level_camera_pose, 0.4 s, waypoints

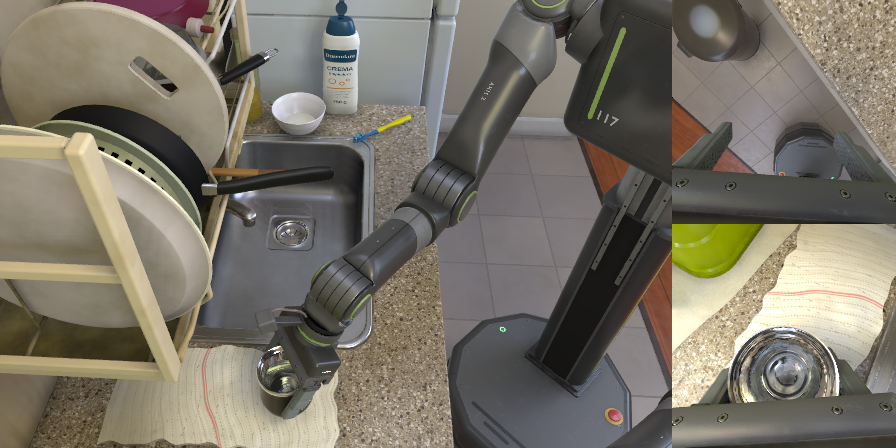R -86 810 421, -45 87 -22, -45 0 89, 79. L 256 776 182, 0 100 0, -67 0 74, 110. Camera 1021, 0 73 68, 100 0 0
R479702355455587478455500589079 L564694296500600500433500574110

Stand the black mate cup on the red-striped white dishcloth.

R479704355455587477455500589060
